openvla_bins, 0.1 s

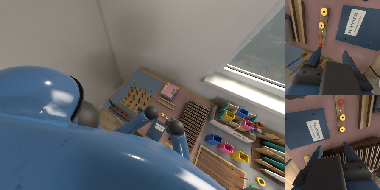R 204 228 708, 13 26 96, 52 -84 16, 70. L 79 160 750, 13 27 95, -52 84 -17, 70. Base. Camera 1556, 0 -52 -86

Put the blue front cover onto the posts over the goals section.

126 133 127 124 123 131 190 126 132 128 119 126 127 190 128 128 128
